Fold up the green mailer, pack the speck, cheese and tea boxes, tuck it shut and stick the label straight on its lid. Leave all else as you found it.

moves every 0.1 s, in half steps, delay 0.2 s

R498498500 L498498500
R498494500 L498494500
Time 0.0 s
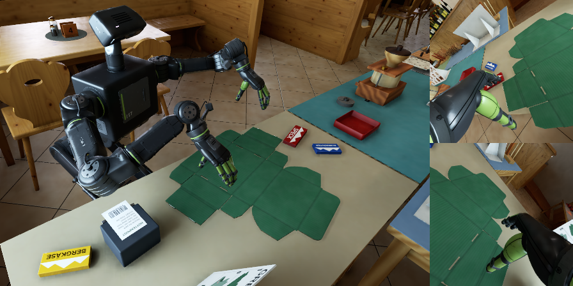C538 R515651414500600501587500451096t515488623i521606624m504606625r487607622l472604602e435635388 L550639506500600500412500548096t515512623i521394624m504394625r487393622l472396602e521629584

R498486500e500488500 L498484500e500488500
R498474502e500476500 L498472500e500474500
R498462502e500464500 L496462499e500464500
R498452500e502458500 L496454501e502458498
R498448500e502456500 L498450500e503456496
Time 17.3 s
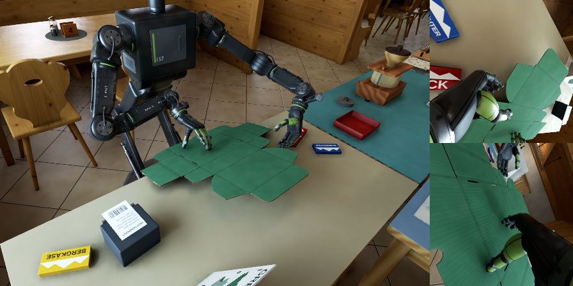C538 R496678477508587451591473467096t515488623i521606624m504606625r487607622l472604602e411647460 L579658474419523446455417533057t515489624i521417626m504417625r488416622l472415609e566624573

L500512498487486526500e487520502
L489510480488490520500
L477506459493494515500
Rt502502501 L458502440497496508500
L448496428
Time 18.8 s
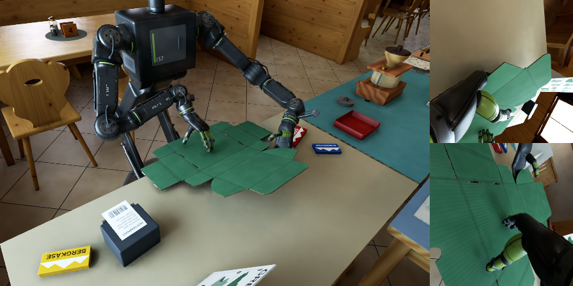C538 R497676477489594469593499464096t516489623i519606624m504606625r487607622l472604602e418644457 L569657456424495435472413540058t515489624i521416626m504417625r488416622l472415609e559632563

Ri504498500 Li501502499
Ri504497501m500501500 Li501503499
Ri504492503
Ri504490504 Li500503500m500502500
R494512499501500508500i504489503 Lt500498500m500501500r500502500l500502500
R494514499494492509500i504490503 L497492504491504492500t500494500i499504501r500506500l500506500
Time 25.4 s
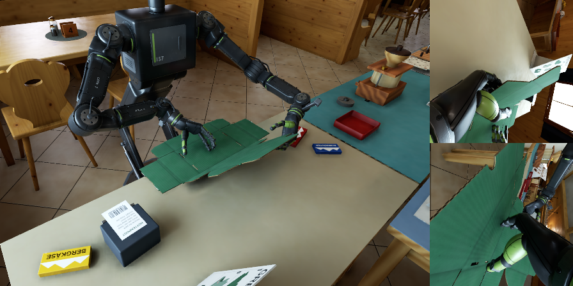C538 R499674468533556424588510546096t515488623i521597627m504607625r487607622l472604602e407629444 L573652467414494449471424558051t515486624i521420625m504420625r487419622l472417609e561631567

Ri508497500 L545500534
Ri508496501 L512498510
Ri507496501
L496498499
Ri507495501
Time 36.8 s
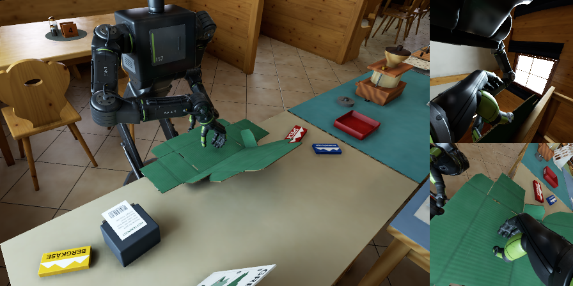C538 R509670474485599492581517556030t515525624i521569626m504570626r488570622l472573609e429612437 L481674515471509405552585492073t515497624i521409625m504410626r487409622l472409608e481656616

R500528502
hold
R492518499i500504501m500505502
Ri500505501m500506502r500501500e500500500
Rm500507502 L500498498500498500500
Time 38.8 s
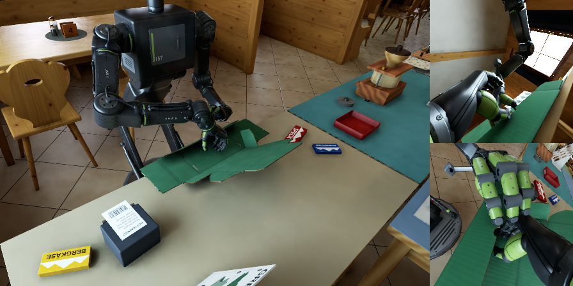C538 R511675475485599498581513557028t515524624i521566625m504567624r488571621l472573609e430615439 L506658488486519403539591512064t515488625i521409625m504410626r487409622l472409608e496663603

Ri501519502m499517505 L507504497t495511499
Rm500517504 L497488516504502499500t495512499
Ri501519501m500518504 L486468542511506498500t495513499e505484554
Ri501520501 L488468569513510498500t497511499e507472574
Ri501520501m499518505 L503484586510510500500t499507499e508464581
Ri501520502m499518505 L510506591506508499500t501504499e501460575
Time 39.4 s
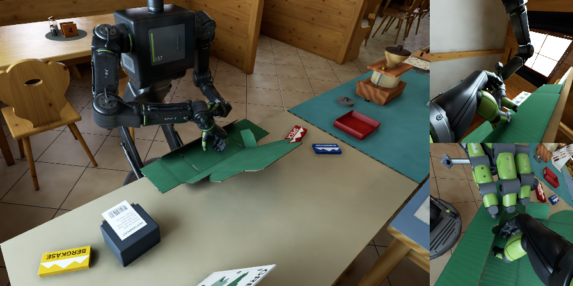C538 R511675475485599498581513557029t515524624i521567625m504568624r488571621l472573609e430615439 L504655492484522404540591514072t511497624i521409625m504410626r487409622l472409608e497661609

Ri501520502 L509520585503508496500e495462566
Ri501521502m499519506 L506518556t503498500
L504508521t503495501
Ri501522502 Lt503494501
Rm499519506 L504502499
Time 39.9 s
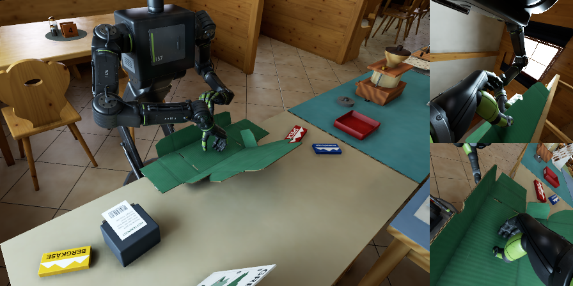C538 R511675475485599497581513557030t515524624i521568625m504569624r488571621l472573609e430615439 L504655513478528407543589517079t511503623i521409625m504410626r487409622l472409608e497652626

Rm498520506
Ri501522501 L520502512508500503500
L550502537521500508500
Ri501522501 L568504553529498511500e548454553
L570504551530498513500
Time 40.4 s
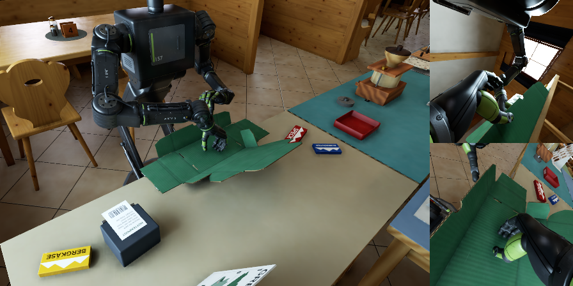C538 R511675475486599497581513557030t515524624i521569625m504569625r488571621l472573609e430615439 L504656514478528407543589517073t515497624i521409625m504410626r487409622l472409608e498651628

L560514529528498513500
L542526501525498510500
L539522472521502506500
L548498447524510504500
L547482429526516504500e629488449
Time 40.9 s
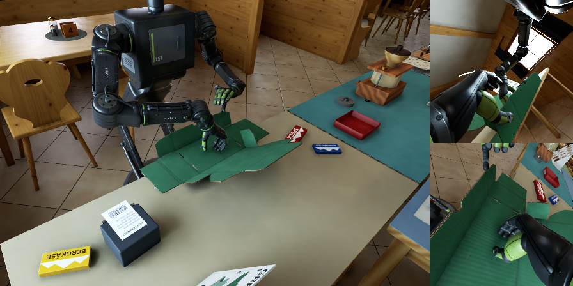C538 R511675475486599497581513557031t515524624i521570625m504569625r488571621l472573609e430615439 L520660525475550417532585542073t515497624i521409625m504410626r487409622l472409608e510642637

L533480416526518504500e627486433
L507486412520520503500e598498418
Rm499521505 L480494415513522504500e562514411
L458504428507524507500e532528412
Ri502521501 L445516442499526508500t498498500e506538420
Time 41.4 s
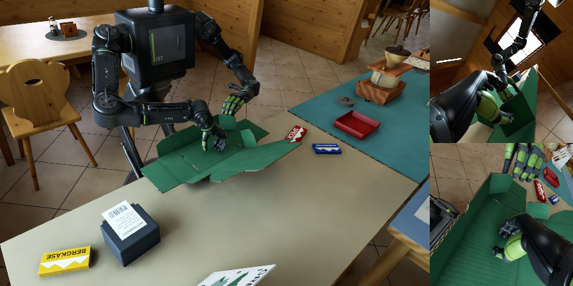C538 R511675475485599497581514557031t515524624i521570625m504569625r488571621l472573609e430615439 L528658507462565435536576554074t516498624i521409625m504410626r487409622l472409608e539641621

L437524467494528509500
Ri502521502m498522505 L430528492496528511500t500498501
L444522504497520508500
L475512504497510504500
L496504501t501499500
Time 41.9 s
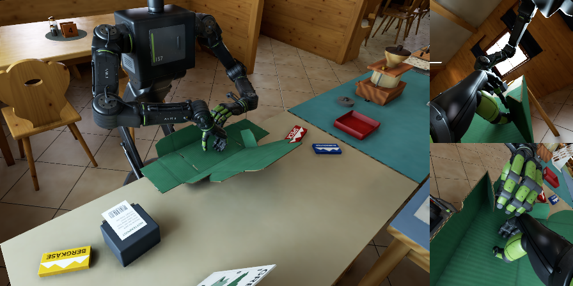C538 R511675475486599497581513557031t515524624i521570625m504569625r488571621l472573609e429615439 L511662496442562447543578545073t514497624i521409625m504410626r487409622l472409608e541649602

hold
Lt502500500
Ri501520500 Lt502500500
hold
hold
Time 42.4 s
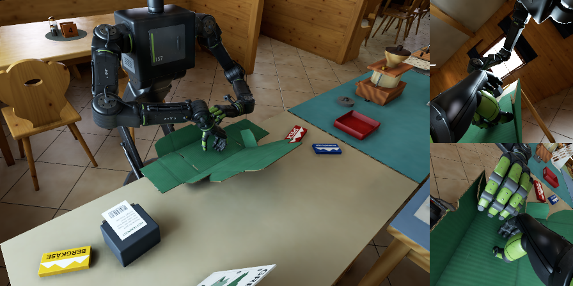C538 R511675475486599498581513557031t515524624i521570626m504570625r488571621l472573609e429615439 L507663496439561449544579542071t514496625i521409625m504410626r487409622l472409608e540651601

L523494496502494498500t502501499
Ri501518501 L557484488503482494500
L574466495504474490500
Rm499522505 L568448516505474493500t500501500
L557436536503474494500e526444570
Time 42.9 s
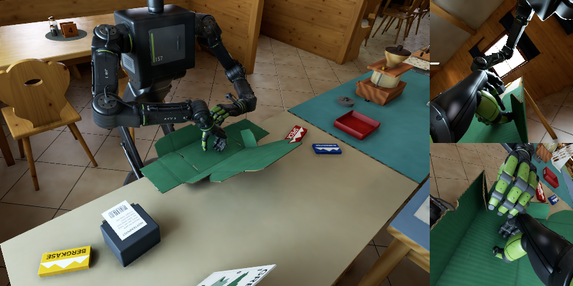C538 R511675475486599497581513557032t515524624i521571625m504570625r488571621l472573609e429615439 L513662495443562446543578545072t516496624i521409625m504410626r487409622l472409608e541649602

Ri501517501 L548434549499476494500t499500501
L534450540499484496500
L515478517500492498500t499500500
L506496499500498500500
Ri501516502
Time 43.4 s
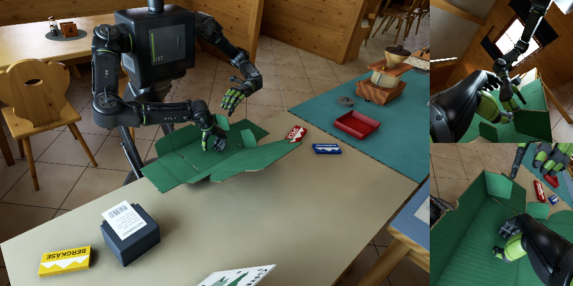C538 R511675475486599497581513557032t515524624i521571625m504570625r488571621l472573609e429615439 L527646504460567437537575555073t515497625i521409625m504410626r487409622l472409608e547636619

hold
hold
L504502499
Ri501516501 L507504497
L509504497
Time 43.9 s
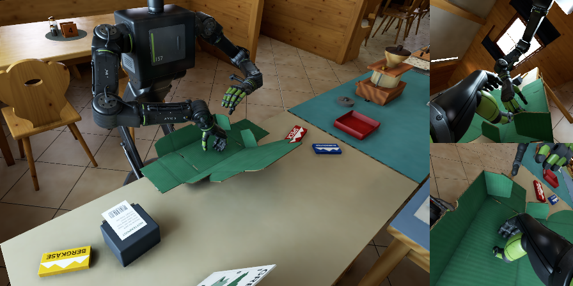C538 R511675475486599498581513557031t515524624i521571626m504570625r488571621l472573609e429615439 L527646505461567436537575556073t515497624i521409625m504410626r487409622l472409608e547635620

hold
Ri500515501m499523504
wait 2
L516496489516496499500t500511500i500489500m500488500r500489500l500490495
L528490479531492497500t500515499i500485499m500484500r500484500
Ri500514501 L530488477535490498500
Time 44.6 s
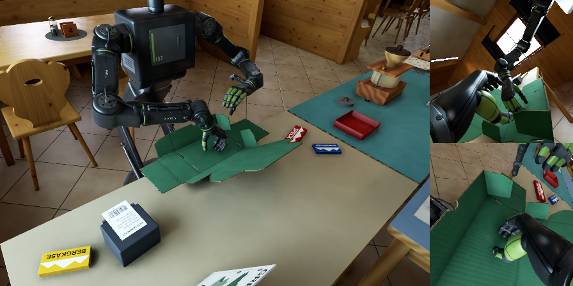C538 R511675475486599498581513557031t515524624i521571626m504570625r488571621l472573609e429615439 L528646505461567436537575556073t515497624i521409625m504410626r487409622l472409608e546635620

R494536499 L528492481533488498500l499494497
L523492484533488496500l499494497
L517492487533486496500l499494497
L514494488533484498500
L512496488531482497500
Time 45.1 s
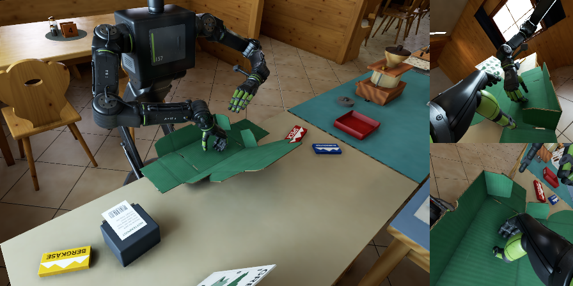C538 R511675475486599498581513557031t515524624i521571625m504570625r488571621l472573609e429615439 L534645501468582454533556576096t515512623i521394624m504394626r487394622l473401605e561620614

Rm500523505 L506496489531480495500
Ri500513502 L503498492531480495500
L503500494529478495500
L497502493525476494500
L484506497523474494500
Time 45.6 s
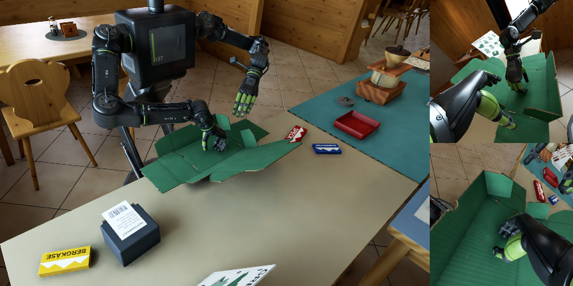C538 R511675475486599497581513557031t515524624i521571625m504570625r488571621l472573609e429615439 L537644499478595478519526595096t515512623i521394624m504394626r487394622l472396602e567616605

Ri500513501 L469512503522472492500
L458518507520472489500
L450524507520470489500
Ri500512501 L444530508518470489500
L440536508516470489500
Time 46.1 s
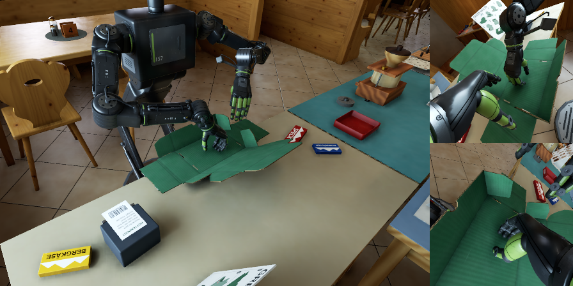C538 R511675475486599498581513557031t515524624i521571626m504570625r488571621l472573609e429615439 L532646500487599494498506600096t515512623i521394624m504394626r487394622l472396602e568620593

L444552508514474490500
L454568506512478492500
L478572498507488495500
Ri499511502 L504562489502496498500e488516508
Rm500523505 L522530479
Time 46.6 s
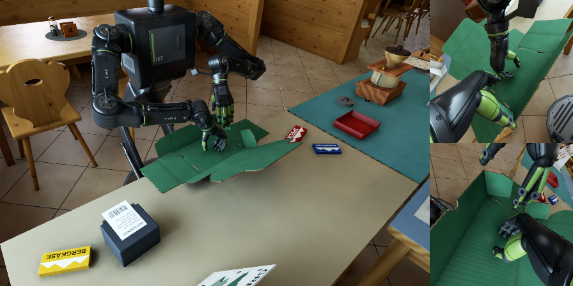C538 R511675475486599497581513557031t515524624i521571625m504570625r488571621l472573609e429615439 L516659504497600507469493595096t515512623i521394624m504394626r487394622l472396602e561634576

L527504474
L514522488t498495502
L499550506t498494502
Ri499510501 L492558513t499495502
R492530499t500494500i499517500m500530503r500505500l500506500 L495548507
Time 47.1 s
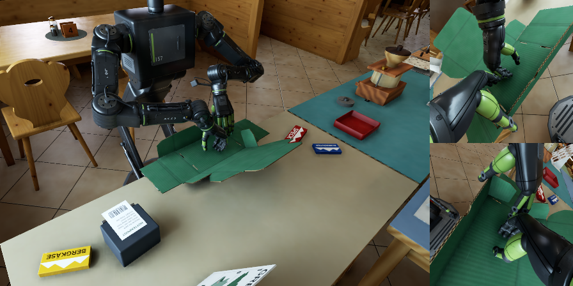C538 R511675475486599498581513557032t515524624i521571626m504570625r488571621l472573609e429615439 L518667500498600508467492594096t516515622i521394624m504394626r487393622l472396602e559635577

R487494492t500482500i499531498m501542499r500517500l500517500 L502530502
R480456484501502506500t500480500i499536496m501544498r500519500l501516500
R474436473514508500500i500516497m501538492
R466432462523512494500i501495501m500495499r500506500l500505498 Lm500498501
R459446458528514491500i501487502m499480502 Lt500501500m500497501
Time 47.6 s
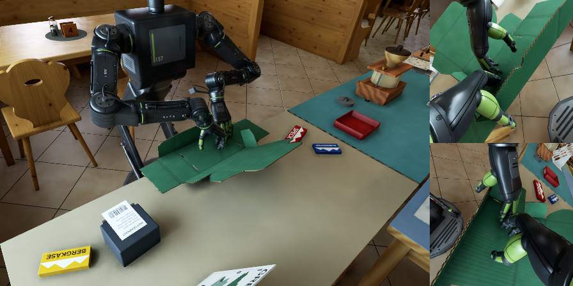C538 R508671473484599498581515556078t515510625i520599625m504606626r488585622l472588610e427613437 L517675501499600505468495594096t515510624i521394624m504395625r487393622l472396602e557639582

R456454460529516487500m499476503e418492496 Lm500496501
R451454467527516484500m500486501e408492502 Lt500501499
R441454477526514480500m500494500e399494511 Lt500501500m500495501
R425456497524514478500
R418462514520514479500 Lm499494501
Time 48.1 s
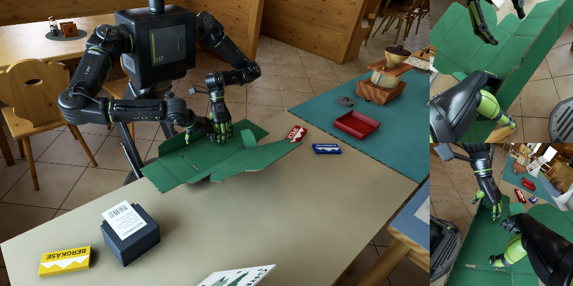C538 R498656464496597523588493546074t515503624i521591625m504593625r487591622l473589609e405610435 L517675501499600504468496594096t515511623i521394624m504396625r487393622l472396602e557639582

R447476515510508488500
R483492507505502497500 Lm500494501
R502500500502500500500 Lm500494501
hold
R498504502500502500500 Lm500494500
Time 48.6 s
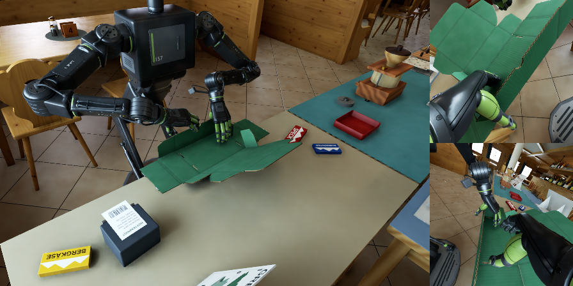C538 R483647466513593536590474536073t515503624i521591625m504591625r487591622l473589609e383607440 L517675502499600504467496594096t515513623i521394624m503395625r487393622l472396602e557638582

R470516511501508492500 L502516502m500493500
R440528520500516486500 Lm500492499
R427536522501522484500 Lt500499500
R438542518501522484500
R469552501500516488500 Lt500499500m500492499
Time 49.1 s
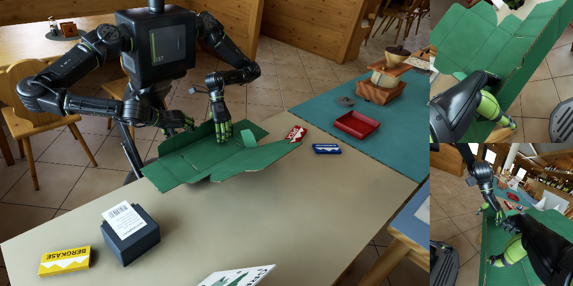C538 R477651468520592535590469530073t515503624i521591625m504591625r487591622l473590609e373605445 L517675501499600504467496594096t515513623i521394624m504395626r487393622l472396602e557639582

R505556485501506494500 Lt500499500
R530538467503488496500
R544514455504474499500e557548474 Lt500499500m501493500
R556502459504468499500e577548467 Lt500499500
R565502475505468497500e589550469
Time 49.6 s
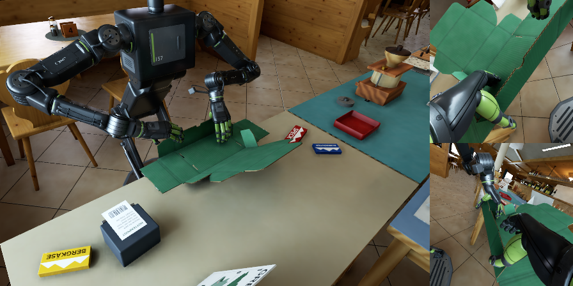C538 R471663467532589534589460523073t515503624i521591625m504591625r487591622l473590609e366607450 L516675502499600504467496594096t515511623i521394624m503394625r487393622l472396602e557639582

R573506501505470495500e594548474 Lt500501500m501498500
R575506521505472493500e592546484 Lt500502500m501502501
R569510545507480485500e573550499 Lm502505502
R557514567510488477500t498506501e546554514 Lm502506502
R528512584512492476500e514550525 Lm502508503
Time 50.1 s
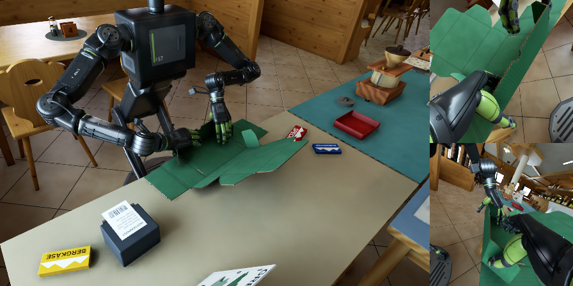C538 R488664463524585546577454544077t516499624i521591625m504591625r487591622l473590609e389620443 L517676501499600504467496594096t515511623i521394624m503385623r487393622l472396602e557639582

R499506585512494478500t500506501e489538529 Lm502509503
R490502555508496487500 Lm501511503
R494500523t504503500 Lm500511503
Rt505503500 Lm499510503
Rt506502500 Lm499511503
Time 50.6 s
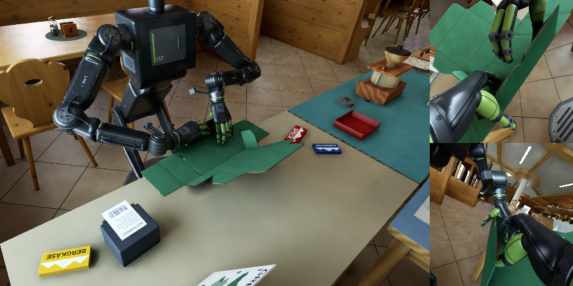C538 R495666481534576556563438546073t511504624i521591625m504591625r487591622l473590609e394630448 L517676501499600504467496594096t515513623i521394624m505389624r487393622l472396602e557639582

Rt507502500 Lm499511503
Rt507502501 Lm499511502
Rt507502501 Lt499499500m499512502
R500498498500502502500t507502501
R506498467494504509500 Lm499512502
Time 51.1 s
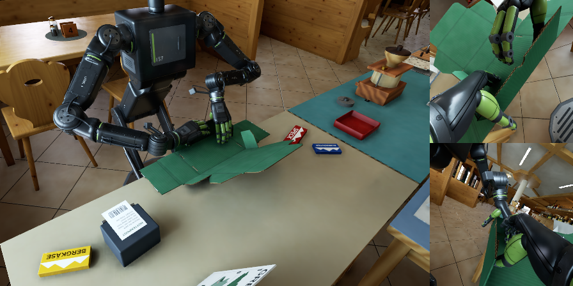C538 R495666481534575556563437546072t513504624i521591625m504591625r487591622l473590609e394631448 L517676501499600504468496595096t515513623i521394624m505391625r487393622l472396602e557639582

R508492432491506517500t506501500 Lt500499500
R493472426490508521500t502499500 Lt501498500m498512503
R475452437490508521500t498498500 Lm498513503
R460438452491510519500t496498499 Lt501498501
R455438466491510515500 Lt501498501
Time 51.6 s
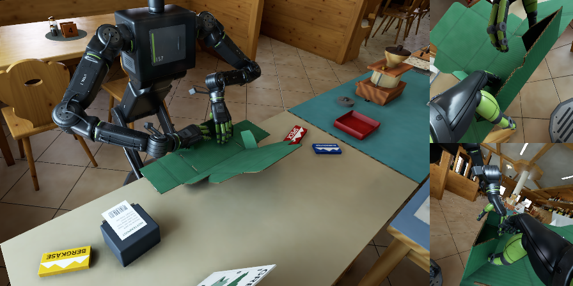C538 R496665472530580552569444546071t520505625i521591625m504591625r487591622l473590609e395625444 L517676501499600504468496595096t514512623i521394624m505392625r487393622l472396602e557638582

R471460483 Lt500497501
R490484496500502502500t499499500
Lt500499500m499513503
hold
Lm499514502
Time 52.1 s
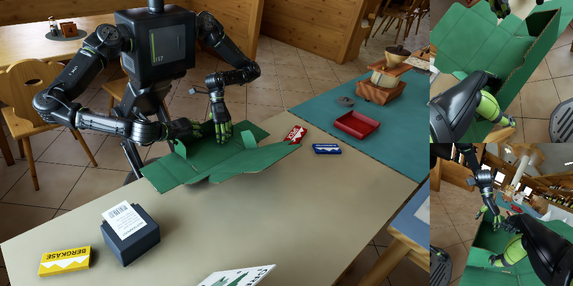C538 R486652462523586545578456544073t516503624i521591625m504591625r487591622l473590609e386615442 L517676500499600504468496595096t516508624i521394624m504392625r487393622l472396602e557638582

hold
R504500503
hold
hold
hold
hold
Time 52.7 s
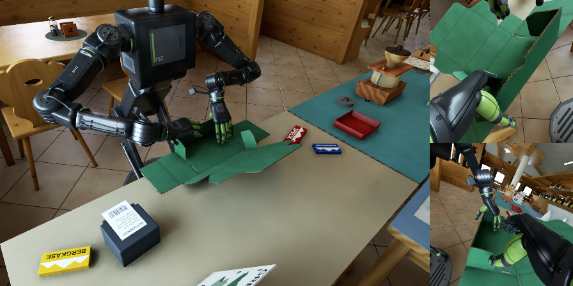C538 R487653462523586545579456544074t516502624i521591625m504591625r487591622l473590609e387615442 L517676500499600503468496595096t516508623i521394624m504393625r487393622l472396602e557638582

hold
R500502498493512495500t499493500i500507500m500508500r500508500l499509496e481488503
R499506492488524490500 Lm499514502
R498508486486530485500l500507497
R499508482486530485500t500498500l499505498
R502508476486530485500
R505510472487528483500
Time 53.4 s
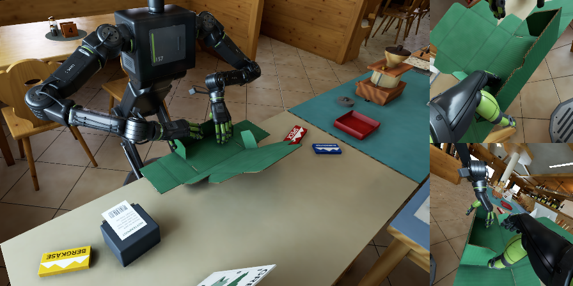C538 R487654459535587535581454535087t515496624i521598625m504598625r487599622l473595607e380613444 L517676500499600503468496595096t516508623i521394624m504393625r487393622l472396602e557638582

R506512465487528481500
R506514456489526480500
R510518445490522476500
R513520435490518474500
R515520427495514471500 Lm500514502
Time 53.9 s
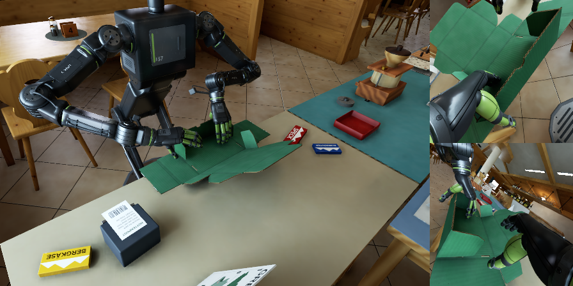C538 R489657447557581511579442519088t515495624i521598625m504599625r487599622l472599605e373615449 L517676500499600504468496595096t516508623i521394624m504394625r487393622l472396602e557638582

R517518424500510467500e539604554
R517518424504506466500e564606554
R515518425508502467500e584590541
R517516426510500467500e603568524
R524514433509500469500e612546509
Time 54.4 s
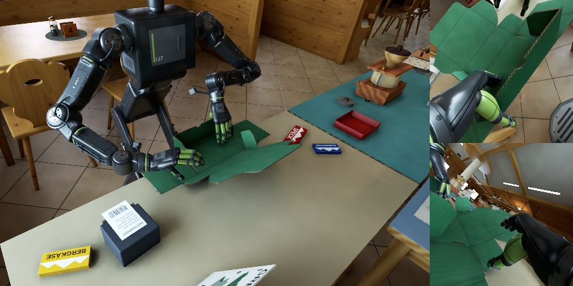C538 R493662426579561504560421511088t515495624i521598625m504599625r487599622l472599605e381639461 L517676500499600504468496595096t516508623i521394624m504394625r487393622l472396602e557638582

R540510479507500481500e585530511
R551502523503496496500e545518512
R530482540497486508500e503496494 Lm499513503
R499466538493476515500t500502500i500498500r500498500l501498501
R488464536491472517500t501508501i500495501m500498500r500493500l501495502 Lm499512503
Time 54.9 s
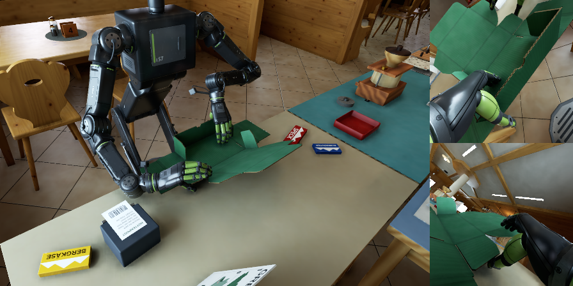C538 R503664419588546510545411507088t515495624i521598625m504599625r487599622l472599605e403651466 L517676500499600503468496595096t516508623i521394624m504394625r487393622l472396602e557639582

R489470537491470517500t501517502i500491501m500496500
R495474542491468517500t501501500i500499500m500498500r500500499l500501500
R500476545489470516500i500500499m500497500r500501500l500501500 Lm500512502
R505482543489472516500t500500499i500501500m500499500r500497500l500497501 Lm500511502
R507486542489472516500t501513501i500495501m500497500
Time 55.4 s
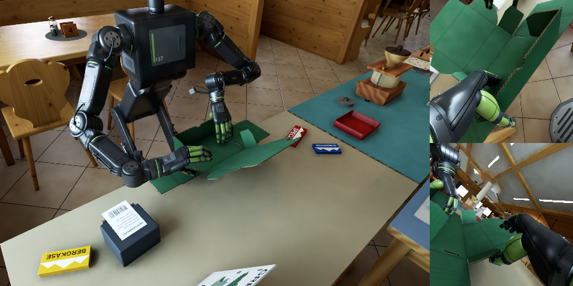C538 R500657430575560528553420528076t515503625i521592626m504596625r487594621l472596606e399644458 L517675500499600503468496595096t516508623i521394624m504395626r487393622l472396602e557638582

R510488546487470516500t502528500i499488501m500494500
R519492556486472510500t503539495i499481500m500490500
R535500569487478496500t502527496i500487500m500493500e524504500
R547514577489486482500t499478499i501509499m500502500r500501500e527524519
R558536561491490472500t498461501e545538532 Lm499510502
